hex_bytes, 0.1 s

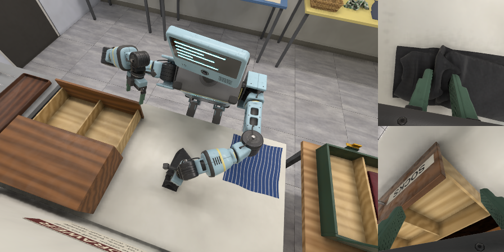R -257 749 624, -27 93 -25, 67 0 -74, 110. L -32 933 251, -31 94 15, 45 0 89, 26. Base. Camera 969, 4 86 51, 100 -5 0

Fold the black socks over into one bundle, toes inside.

8008008008008008000048168027BD800800800B7C800800800
